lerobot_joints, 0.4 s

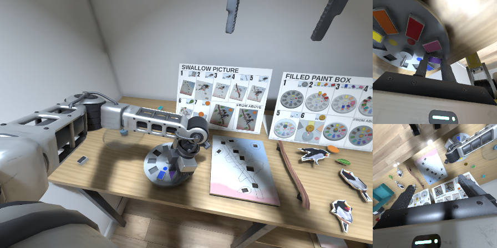R joints 147 -4 -121 61 -26 98 -129, 402 29 475, 0 0 -100, 0 100 0, 110. L joints 66 38 -91 107 -104 101 23, 332 187 40, -25 28 -93, -75 -67 0, 31. Torso joints 431. Base. Head 25 42. Camera 116 35 511, 67 32 -67, 42 -91 0
{"right_j1.pos": 147.2, "right_j2.pos": -3.5, "right_j3.pos": -121.1, "right_j4.pos": 60.5, "right_j5.pos": -26.1, "right_j6.pos": 97.5, "right_j7.pos": -128.6, "right_grip.pos": 100, "left_j1.pos": 66.3, "left_j2.pos": 38.3, "left_j3.pos": -90.7, "left_j4.pos": 107.4, "left_j5.pos": -104.0, "left_j6.pos": 101.4, "left_j7.pos": 22.9, "left_grip.pos": 28, "t1.pos": 430.9, "forward.pos": 0.0, "left.pos": 0.0, "turn_left.pos": 0.0, "pan.pos": 25.1, "tilt.pos": 42.0}

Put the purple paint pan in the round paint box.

{"right_j1.pos": 147.2, "right_j2.pos": -3.6, "right_j3.pos": -121.1, "right_j4.pos": 60.5, "right_j5.pos": -26.1, "right_j6.pos": 97.6, "right_j7.pos": -128.6, "right_grip.pos": 100, "left_j1.pos": 66.2, "left_j2.pos": 38.3, "left_j3.pos": -90.8, "left_j4.pos": 107.4, "left_j5.pos": -104.1, "left_j6.pos": 101.3, "left_j7.pos": 22.9, "left_grip.pos": 38, "t1.pos": 430.8, "forward.pos": 0.0, "left.pos": 0.0, "turn_left.pos": 0.0, "pan.pos": 25.1, "tilt.pos": 42.0}
